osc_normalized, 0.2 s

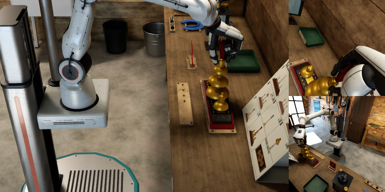R 664 -25 239, 1 -1 -100, 88 48 0, 30, tips 21 41 176, 34 91 178, 9 92 178, -14 57 94, -30 56 84. Base. Camera 326 -1452 1040, 1 82 -57, 100 -2 -1

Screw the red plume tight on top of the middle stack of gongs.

[0.000, -0.001, -0.003, -0.010, 0.002, 0.430, 0.56, 0.000, 0.000, 0.000, 0.000, 0.000, 0.000, 0.000, 0.000, 0.000, 0.000, 0.000, 0.000, 0.000, 0.000, 0.000, 0.000, 0.000, 0.000]
